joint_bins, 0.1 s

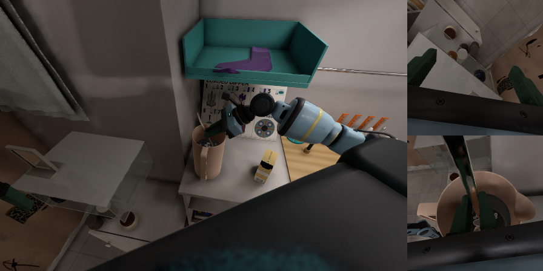R joints 49 57 -44 109 94 -54 147, 470 -197 237, 31 72 -61, 92 -40 0, 12. L joints 83 70 -66 119 -90 101 -131, 368 348 281, 0 0 -100, 0 100 0, 110. Torso joints 515. Base. Camera 91 -30 642, 65 -26 -71, -37 -93 0

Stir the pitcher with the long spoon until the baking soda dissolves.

126 128 127 127 127 129 126 1 128 128 128 128 128 128 128 255 128 128 128 128
